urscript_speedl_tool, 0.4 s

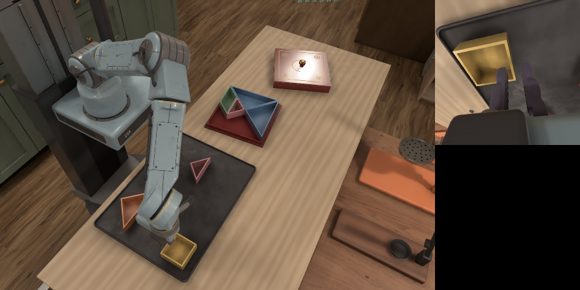R -117 820 339, 0 100 0, -86 0 50, 17. Base. Camera 881, 1 78 63, 100 -1 0

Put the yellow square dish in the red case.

speedl(in_tool([0.000, 0.003, 0.056, 0.02, -0.01, 0.02]), a=5)
rq_move(195)
set_base([0.000, 0.000, 0.000])
